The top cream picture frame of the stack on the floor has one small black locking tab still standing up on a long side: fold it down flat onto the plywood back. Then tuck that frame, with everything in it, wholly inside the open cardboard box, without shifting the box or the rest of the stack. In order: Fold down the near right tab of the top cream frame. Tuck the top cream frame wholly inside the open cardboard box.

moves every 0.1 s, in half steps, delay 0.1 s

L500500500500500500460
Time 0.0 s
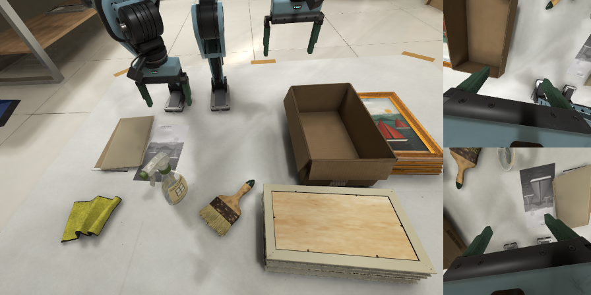C549 R454586371500600499400500505110e404522430 L540566393499600500400499505110e535509470

R486492501 L500504492500494500460
R463482507 L499508478500486500460
R439472512 L500514463500476500460
R421464514 L501518451500468500460
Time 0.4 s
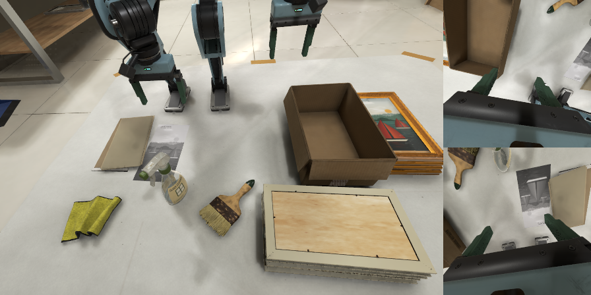C549 R448583372500600499400500506110e401522432 L539567389499600500400499498072e534510468

R413458514 L501520444500464500460
R409458517 L499520445500464500460
R409458515 L499520445500464500465
R409458515e430490525 L499520445500464498500
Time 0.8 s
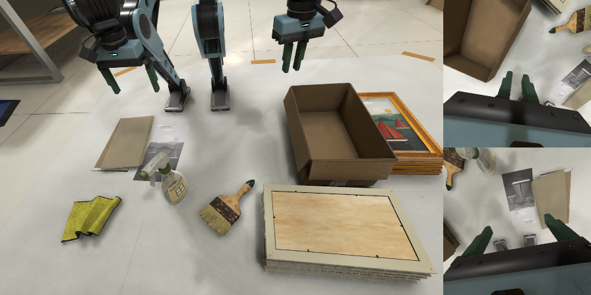C549 R429574376500600499400500505110e388522439 L540571378499600500404499472014e528517456

R409458517 L499520445500464498500
R409456515 L499520445500464500500
R423462514 L499520443500464500500
R441472510 L499522443500464500500
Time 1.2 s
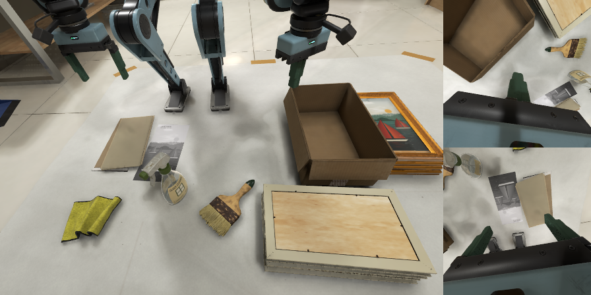C549 R410564379500600499400500505110e373519445 L540576365499600500415499447000e522521442

R464484506 L500524440500464498500
R486494503 L500526438500464498500
L500528436498464500500
L500530436498464500500
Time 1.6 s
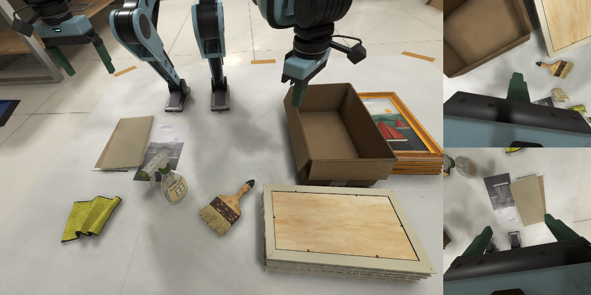C549 R403561381500600499400500505110e367517448 L539581352500600500433500425000e517523427

L499530434500464500500
L499532433500464498500
L501532432500464498500
L499532433500464500500
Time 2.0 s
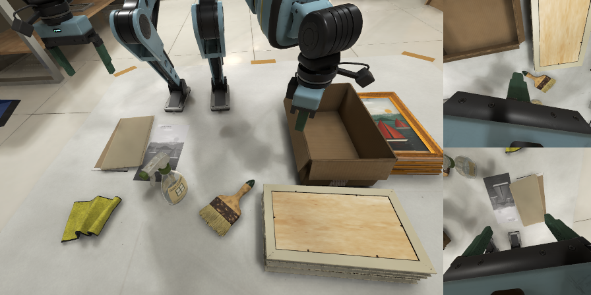C549 R403561381500600499400500505110e367517448 L539588337500600500456500410000e515521412

L500534430500464500500
L500534430498464499500
L499528441498470499500
L498520457500478500500
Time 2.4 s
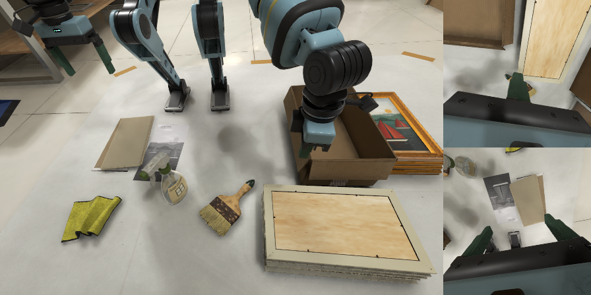C549 R403561380500600499400500505110e367517448 L539596322500600500482500402000e517516394

L500512473500486500500
hold
L500500498
hold
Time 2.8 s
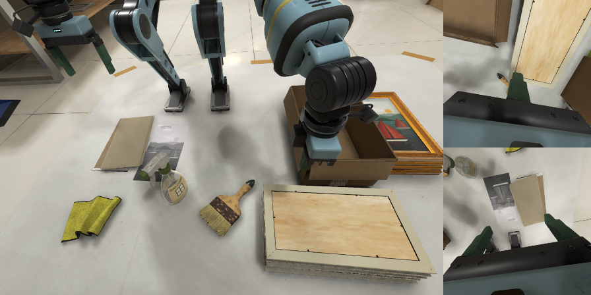C549 R403561380500600499400500505110e367517448 L540598317500600500491500400000e519511385

hold
R498506500 L500506502
R498520500e505518505 L500520502e499522502
R500534502e512538506 L500536502e497546503
R502546501e512546506 L500550502e497556503
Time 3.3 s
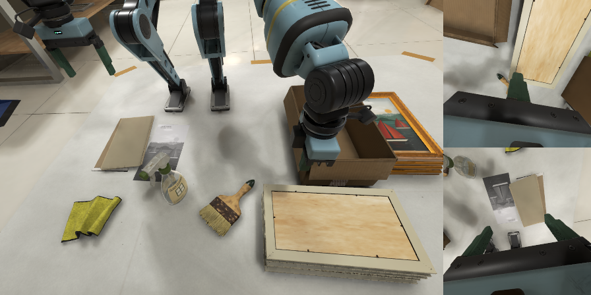C549 R403563381500600499400500505110e367518448 L539600318500600500491500400000e519513385

R500550498500500500500e512544506 L500550498e500550498
R500546498e509542504 L500546498e500548498
R500538500e507540503 L501538498e499548502
R500536500e507538503 L500536500e497546503
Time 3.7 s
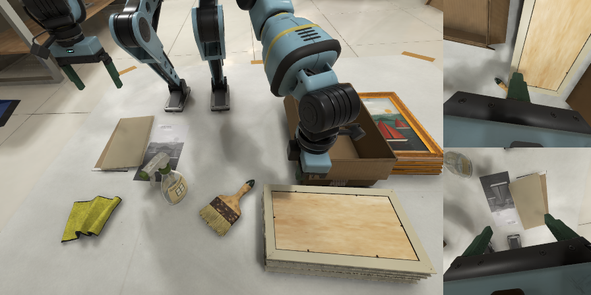C549 R403574380500600500400500505110e370528449 L539611318500600500491500400000e519524385

R500538500e507536504 L500536500e496542501
R500538500e510534506 L500538498e498538500
R500534500e510532506 L500534498e500536500
R500526500e510528506 L500524500e499532504
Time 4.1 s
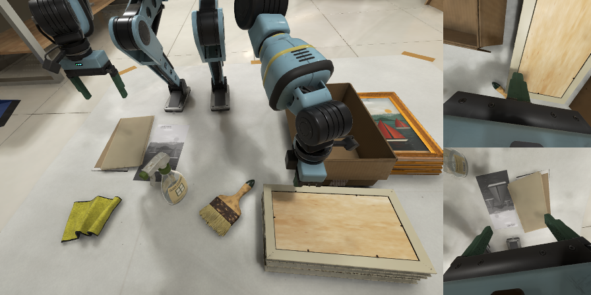C549 R403582381500600500400500505110e372536450 L539619317500600500491500400000e518534385

R500514500e510514506 L500512500
hold
L500500500
hold
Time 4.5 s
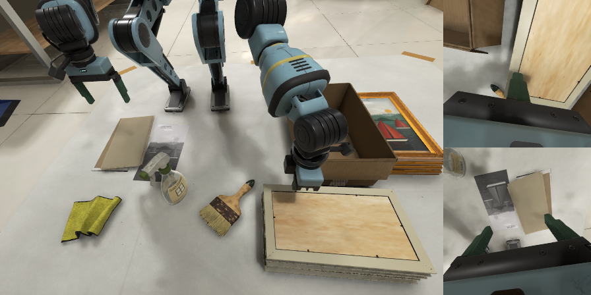C549 R403585380500600500400500505110e373540451 L539622317500600500491500400000e518538386

hold
L500502500
L501506498
L503508497
L503508497498498500500
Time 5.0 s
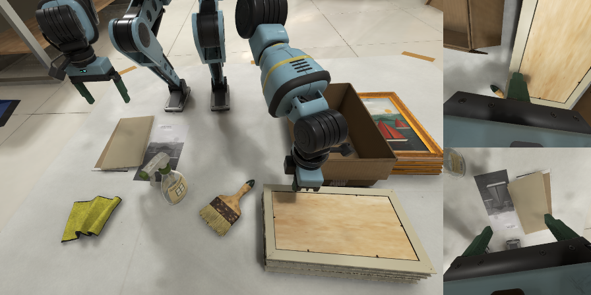C549 R403585380500600500400500505110e373540451 L540623317500600500491500400000e519537385

L503510497
L503510497
L502510500
L500510500
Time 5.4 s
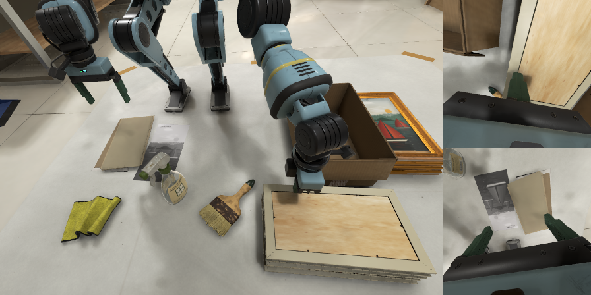C549 R403585380500600500400500505110e373540451 L540625317500600500492500400000e520537384

L498510500
L500510498
L500500500
hold
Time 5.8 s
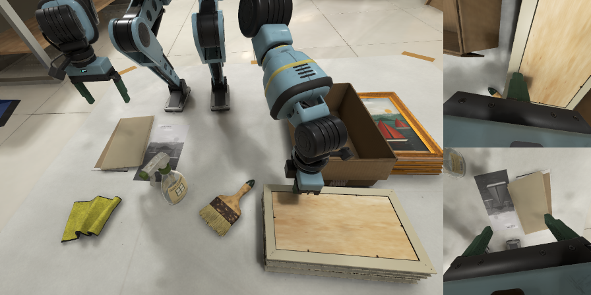C549 R403585380500600500400500505110e373540451 L540626317500600500492500400000e521536383

hold
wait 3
L500504498
L500506498
L499508496
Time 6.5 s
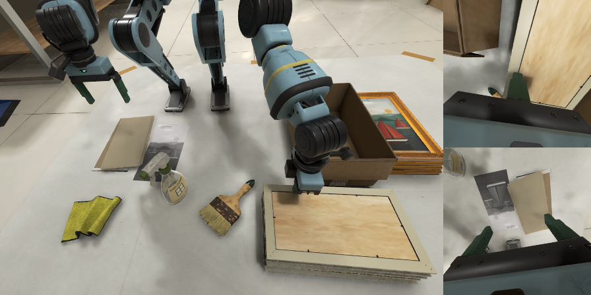C549 R403585380500600500400500505110e373540451 L540626317500600500492500400000e520536383

L499508494
L499512494
L499514496
L498514500
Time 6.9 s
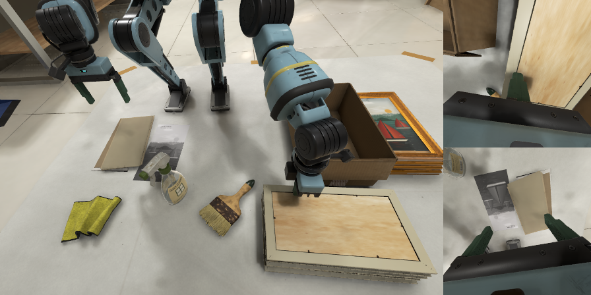C549 R403585380500600500400500505110e373540451 L540626315500600499492499400000e521535381

L499514502
hold
hold
L499498504
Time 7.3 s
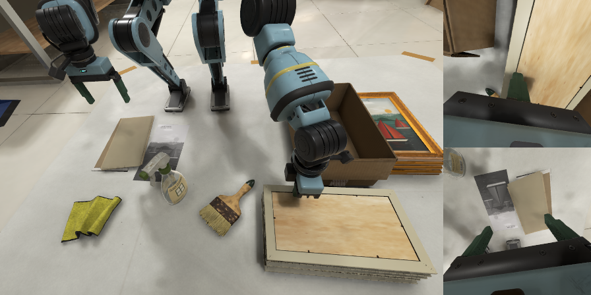C549 R403585380500600500400500505110e373540451 L540627315500600499492499400000e522535380

L501484504500498500540
L505474497500486502540
L511476493501472506540
L518484488501456512540
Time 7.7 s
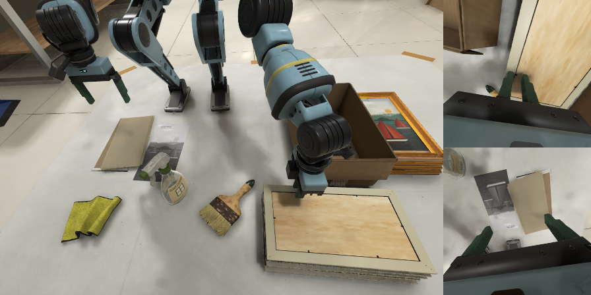C549 R403585380500600500400500505110e373540451 L541623315499600500499500400027e520536382

L526490481497440515540
L531492476494432518540
L535496473492428518540
L536498471488426519533
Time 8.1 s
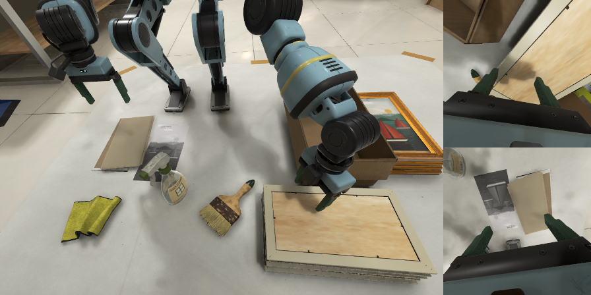C549 R403585380500600500400500505110e373540451 L547621311488599494543500410084e524533378

L538500471486426518500
L539504474485428514500
L539506472484430510500
L536508477483436506500
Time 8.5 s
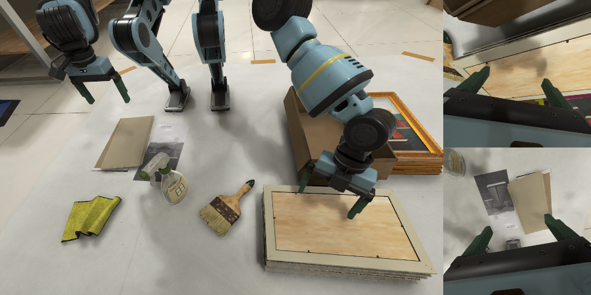C549 R403585380500600500400500505110e373540451 L555622305484596475585500447110e528531375

L530508481484444504500
L522510487490454502500
L514512489492466502500
L509512494496480499500
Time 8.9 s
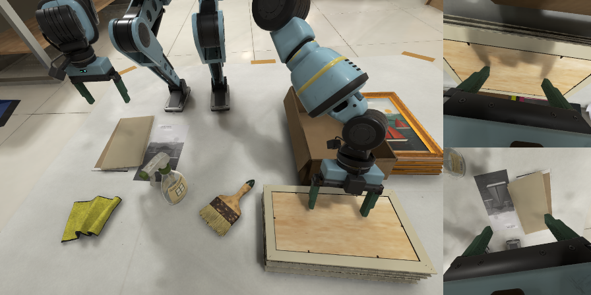C549 R403585380500600500400500505110e373540451 L561624301493592462599500484110e528531376

L506512499498490499500
L502510500
L500510500
L500508500
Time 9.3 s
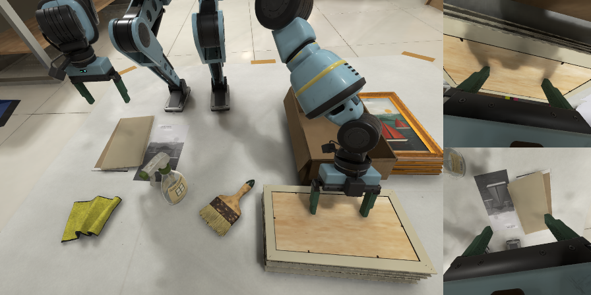C549 R403585380500600500400500505110e373540451 L562626300496591460600500491110e529531375

L500510500
hold
hold
L494508501500500500500
L486508503
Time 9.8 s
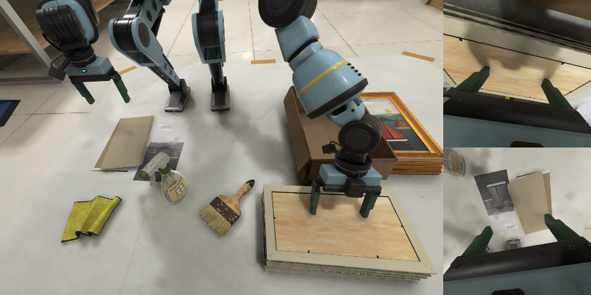C549 R403585380500600500400500505110e373540451 L562626300496591459600500491110e531530374

L474510504500502502500
L463510507502506501500
L449510510502508501500
L437510513502510501500
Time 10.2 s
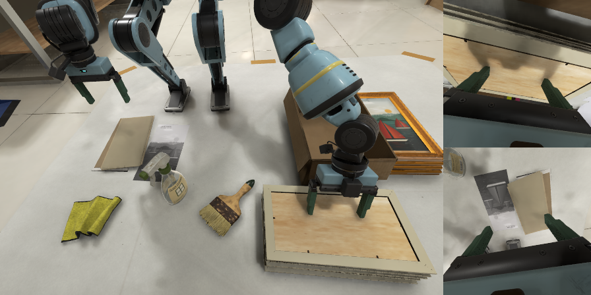C549 R403585380500600500400500505110e373540451 L559626300495591459599501490110e528531375

L432510516502514501500
L432510518500516502500
L433510520500518502500
L433510520502518501500
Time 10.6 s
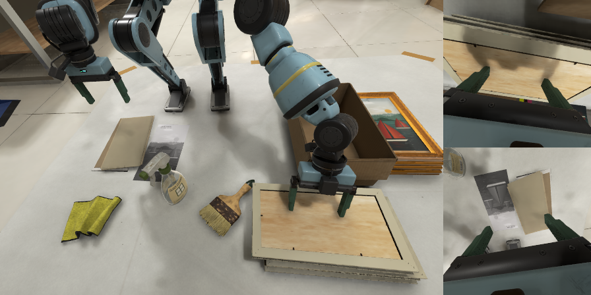C549 R403585380500600500400500505110e373540451 L547626302492591460598501482110e517534380

L439510520502516501500
L445510521502516501500
L451510520502514501500
L459510518502512501500
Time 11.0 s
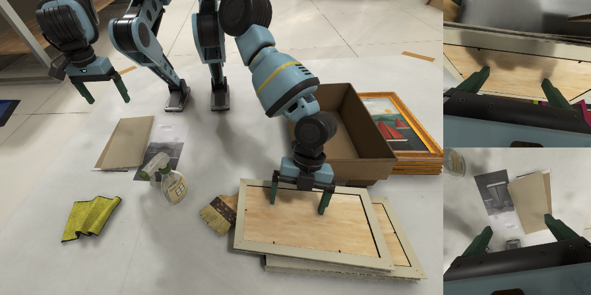C549 R403585380500600500400500505110e373540451 L536626305488591461596500472110e509536384

L469510516502510501500
L474510512
hold
L487510507
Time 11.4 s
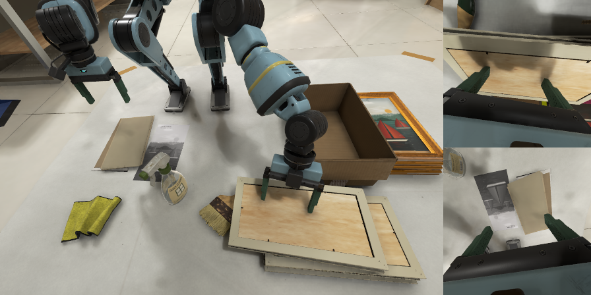C549 R403585380500600500400500505110e373540451 L531626307486591462594500467110e506537386

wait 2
L493510506
L497512505
L503512503
L509512502
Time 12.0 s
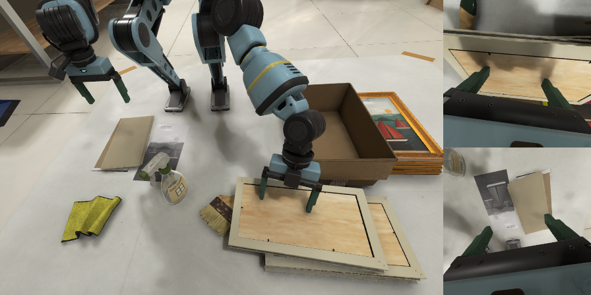C549 R403585380500600500400500505110e373540451 L530626307486591462594500466110e505537387

L515512501
L517512502
hold
hold
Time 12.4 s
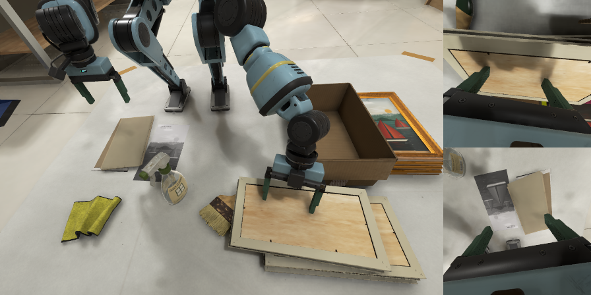C549 R403585380500600500400500505110e373540451 L532626307486591462594501466110e508537386

hold
L481512508502508501500
L460512511502514501500
L442512516502520501500
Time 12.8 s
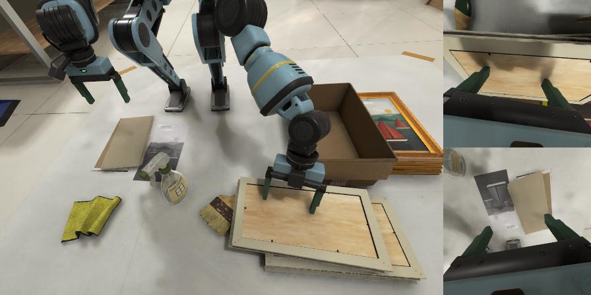C549 R403585380500600500400500505110e373540451 L531626307485591462593500463110e508537386

L441512518502522501500
L448512516502520501500
L454512515502518501500
L464512513502514501500
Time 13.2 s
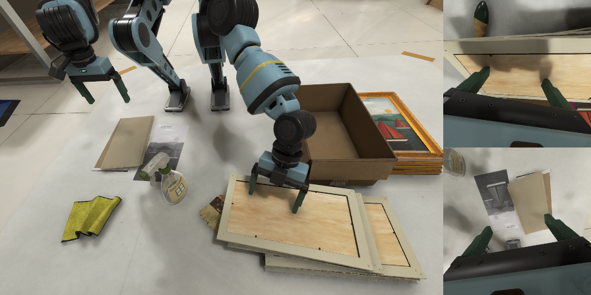C549 R403585380500600500400500505110e373540451 L521626309481591464588500452110e503537389

L471512509500512502500
L478512509
L483512508503506503500
hold
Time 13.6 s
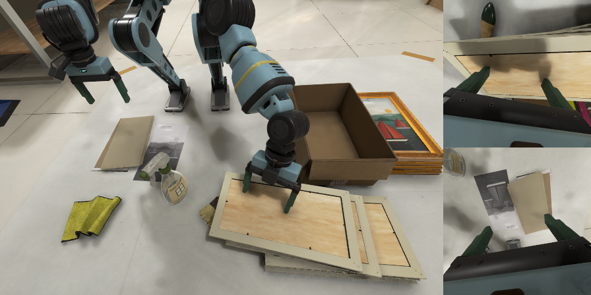C549 R403585380500600500400500505110e373540451 L517626310479591465585500447110e501537390

L489512507502504501500
hold
hold
L495512515503506503500
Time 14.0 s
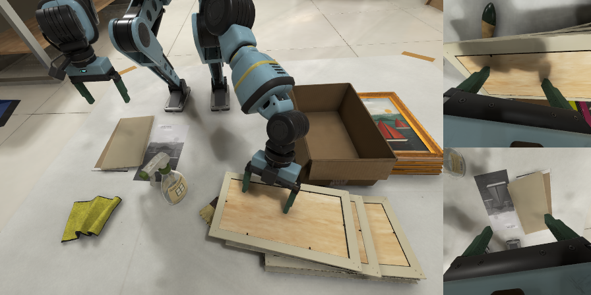C549 R403585380500600500400500505110e373540451 L517626310479591466584500447110e501537390

L498512527502510501500
L501512533502512501500
L502512526502510501500
L503512520
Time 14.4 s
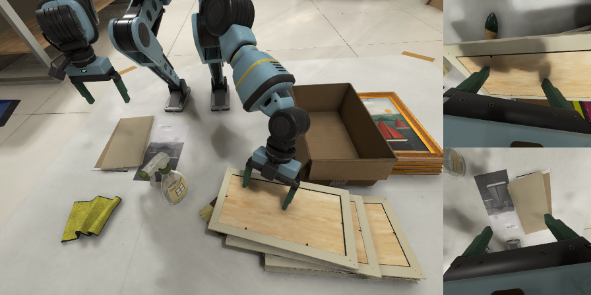C549 R403585380500600500400500505110e373540451 L517626314476591466581500442110e501538392

L501512514504504501500
L500512510
hold
hold
L502512516504506501500
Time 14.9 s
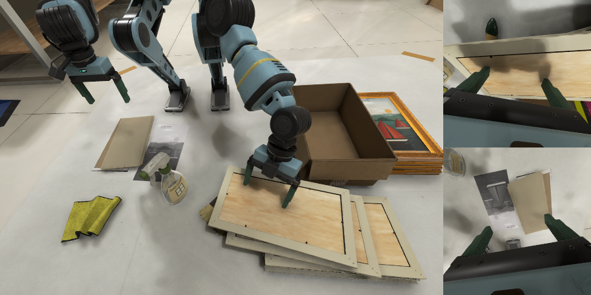C549 R403585380500600500400500505110e373540451 L518626315475591467580500440110e501539393

L503512522504512501500
L501512522502510501500
L500510516
L499496513504502501500
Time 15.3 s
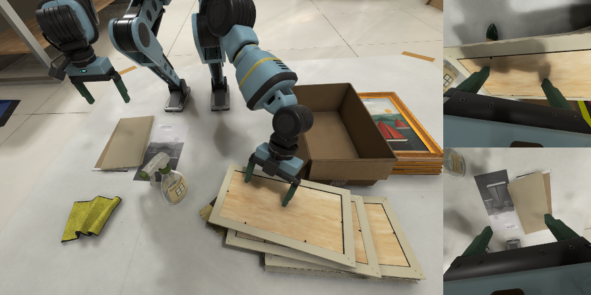C549 R403585380500600500400500505110e373540451 L518626317474591468577500436110e502539395

L498484509e496502511
L498484500e508506517
Le523510517
L500500500e527510518
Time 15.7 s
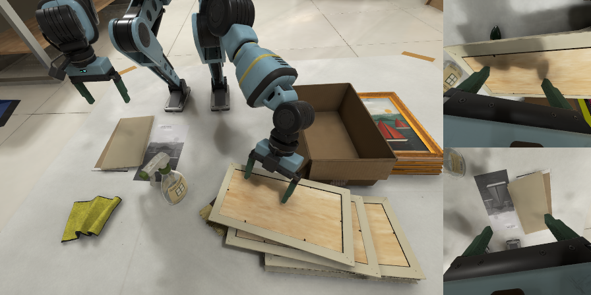C549 R403585380500600500400500505110e373540451 L518624318473591470576501435110e502540397

Le529510518
L500498500500502500474e531510517
L504490501494508493500e526510525
L512482506491516486500e514508536
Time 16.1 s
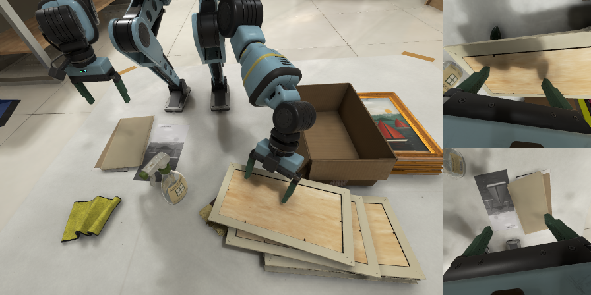C549 R403585380500600500400500505110e373540451 L518624318473592470576501435106e508542401

L517472510486526476500e513510548
L521462511483534469500e516510560
L520470516480538466500e518508561
L523486517477540464500
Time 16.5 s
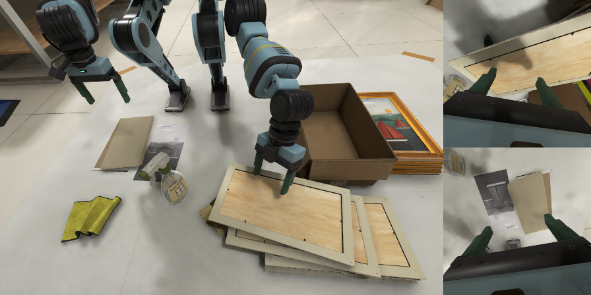C549 R403585380500600500400500505110e373540451 L522618320483592465562482423084e512544411

L523496517479540464500
L521498518479538464500
L521500518480538466500
L521500518480538466500
